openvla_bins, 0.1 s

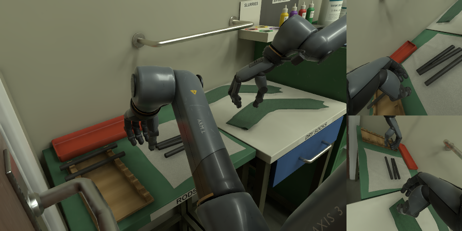R 222 -39 716, 8 87 49, -97 -5 24, 31, tips 17 23 123, 26 71 124, 6 71 125, -15 71 121. L -67 68 631, 7 88 48, 51 38 -77, 24, tips 17 -26 123, 25 -67 124, 6 -67 124, -14 -68 122. Camera 425, -7 -88 -48

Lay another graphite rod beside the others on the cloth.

128 128 128 128 128 128 84 128 128 128 128 128 128 128 128 128 128 128 128 111 131 124 128 127 127 65 128 128 128 128 128 128 128 128 128 128 128 128
